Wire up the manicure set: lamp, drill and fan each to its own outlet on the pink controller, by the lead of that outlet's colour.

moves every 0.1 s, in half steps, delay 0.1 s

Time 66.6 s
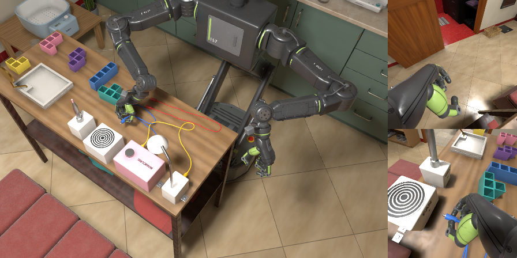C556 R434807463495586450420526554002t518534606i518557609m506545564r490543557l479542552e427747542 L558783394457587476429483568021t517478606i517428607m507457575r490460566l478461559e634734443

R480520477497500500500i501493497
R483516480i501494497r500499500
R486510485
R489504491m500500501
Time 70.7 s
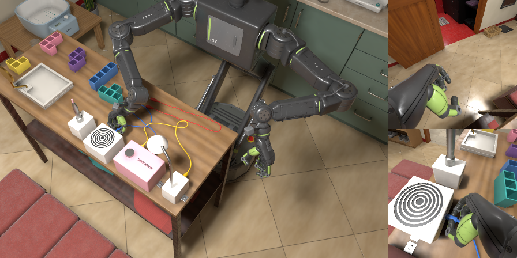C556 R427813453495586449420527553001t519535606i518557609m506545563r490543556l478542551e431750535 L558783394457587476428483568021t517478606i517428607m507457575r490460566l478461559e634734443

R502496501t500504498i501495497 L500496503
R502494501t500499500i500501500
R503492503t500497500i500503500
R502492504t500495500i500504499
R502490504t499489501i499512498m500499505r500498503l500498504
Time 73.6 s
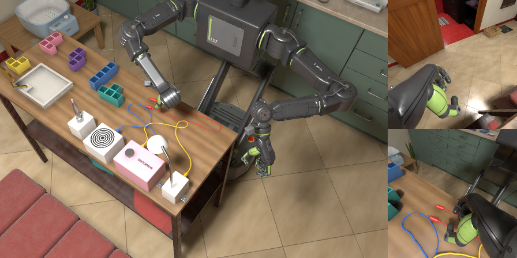C556 R468805488456590508537510592013t517527606i517566608m506544574r490540566l479539559e444731515 L558783394457587476429483568021t517478606i517428607m507457575r490460566l478461559e633735443

R456548520t500501500i500499500m500500501r500501500
R463552518497502500500t500501499i501497499m500500499
R478540510t500499500i500500501m500500501r500500501
R489532506t500502499i500497499m500500499r500500499
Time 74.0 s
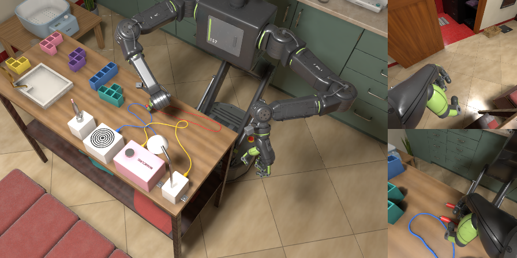C556 R459815491456590507540512591010t517529606i518565607m506543574r490540566l479539559e440735519 L558783394457587476429483568021t517478606i517428607m507457575r490460566l478461559e633735443

R497522503t500500501i499501501m500500501r500499500
R499516504
Rr500500501
hold
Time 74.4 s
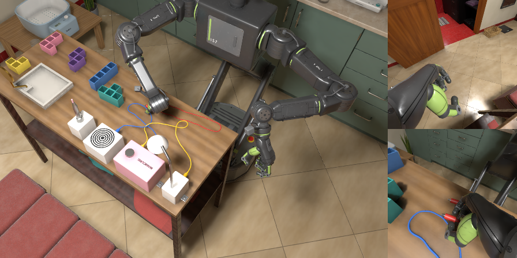C556 R458820492456590507540512591009t517530606i518564607m506543574r490540566l479539559e440738519 L558783394457587476429483568021t517478606i517428607m507457575r490460566l478461559e634735443

Ri500501500
hold
Rt500505500i500496500
hold
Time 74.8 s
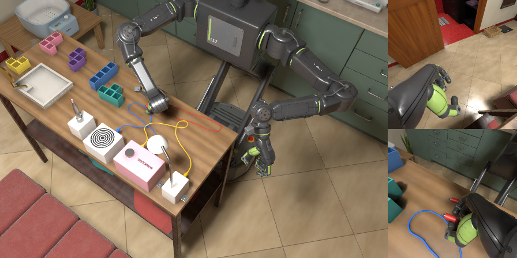C556 R458821492456590507540512591009t517529606i518564607m506543575r490540566l479539559e440738519 L558783394457587476429483568021t517478606i517428607m507457575r490460566l478461559e634735443

hold
R499500502i500495500
Rt500501500i501495500
Rt500497500i500499500
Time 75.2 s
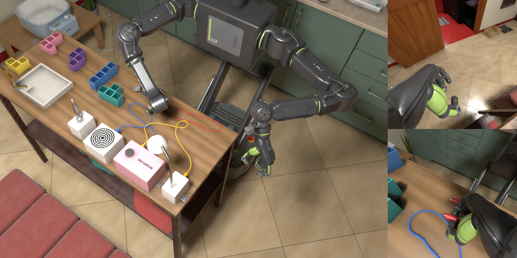C556 R458821492456590507540512591003t517534607i518560608m506543575r490540566l479539559e440738519 L558783394457587476429483568021t517478606i517428607m507457575r490460566l478461559e634735443

Rt500501498i500498498m500500498r500500499l500500499
Rt501505496i501496497m500500497r500500497l500500497
Rt501507496m500500497l501500497
Rt500502499i500498499m500500497r500500497
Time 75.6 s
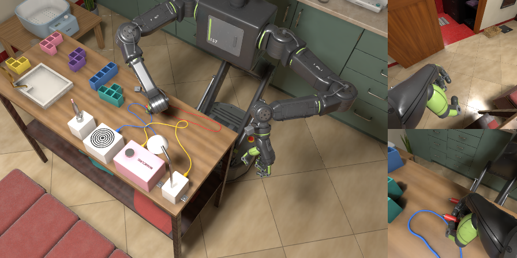C556 R458821492456590507540512591002t517533605i518558607m506543573r490540565l478539558e440738519 L558783394457587476429483568021t517478606i517428607m507457575r490460566l478461559e633735443

Rt500502500i500497500m500500497r500500497l501501498
Rm500500497r500500497l500500498
Rm500500497r500500497l500500498
R500498503t500503499m500500497r500500497l500500498
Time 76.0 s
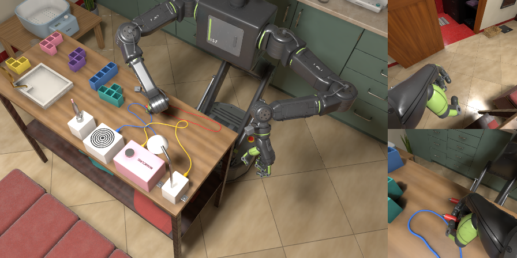C556 R458821492456590507540512591002t518534606i518558608m506544569r490540562l479540555e440738519 L558783394457587476429483568021t517478606i517428607m507457575r490460566l478461559e634735443

R500492503
R499480502i501497498m500500497r500501498
R499450502500490500500t501504499i501496498m500501498l500501499
R501424498500478500500
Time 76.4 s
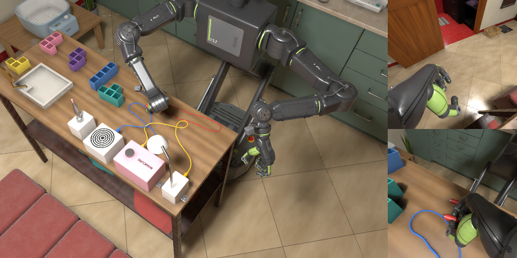C556 R458820492456590507540512591002t517534606i518558608m507544566r490540559l479540553e440737519 L558783394457587476429483568021t517478606i517428607m507457575r490460566l478461559e634735443

R507416483501464498500r499501499
R512426465503454500500
R518444444503448500500t500504498i500495498m500500499r499501499l500501499
R521462431503446500500r500501499
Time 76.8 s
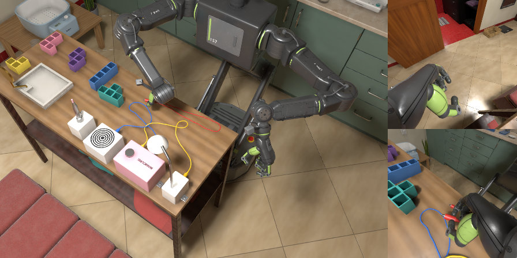C556 R459804488456590497517512598002t518534606i519558608m507544565r490541558l478541552e442727518 L558783394457587476429483568021t517478606i517428607m507457575r490460566l478461559e634735443

R522474423504446501500
R522482423504446501500
R522490421503446500500
R522496421502446501500t501505498i501495497
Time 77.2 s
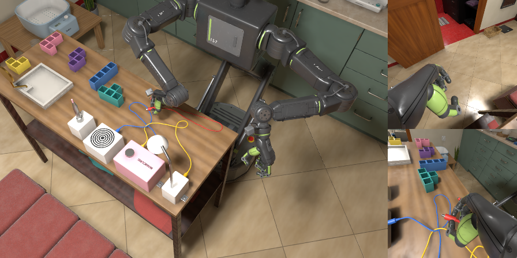C556 R464798471461590483477508597002t517534606i518558608m507544564r490542557l478542552e452724509 L558783394457587476429483568021t517478606i517428607m507457575r490460566l478461559e633735443

R522504421502446501500t501506498i501494497r500501499
R520514422502446501500t501507497i501493496m500501499e535524475
R518520431502450501500t501508497i502492496e520544483
R516524439500454500500t501509496i502491495e515548486
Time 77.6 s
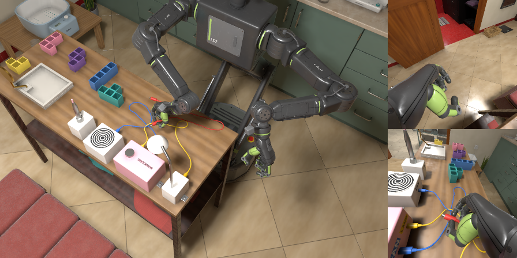C556 R469798455468591472445506583002t518534606i518558608m507544564r490543556l478542552e461726503 L558783394457587476429483568021t517478606i517428607m507457575r490460566l478461559e633735443

R511524454499464502500l500500499e511544491
R508518470499476502500e504538495
R503510487500486500500t501508496
Rt501507497i501493496
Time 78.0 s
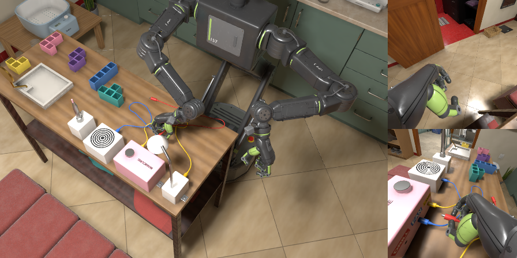C556 R472803441478591465422505562002t518535606i519558608m507545563r490543556l478542551e463735501 L558783394457587476429483568021t517478606i517428607m507457575r490460566l478461559e633735443

R499498502497500500500t501504498i501495497
Rt500503499i500496498l501500501
Rm500499501r500500501
B500501500
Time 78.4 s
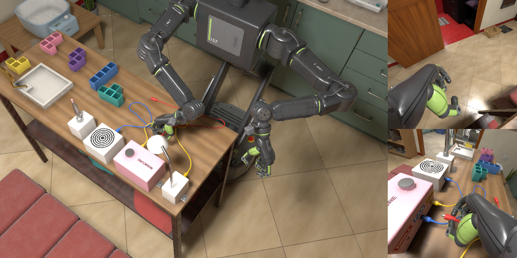C556 R473804441478591464421505561002t518534606i519558608m507545563r490543556l478542551e463736501 L558783394457587476429483568021t517478606i517428607m507457575r490460566l478461559e633735443

Rt501504498 B500508500
B500520500
B500532500
B500536500
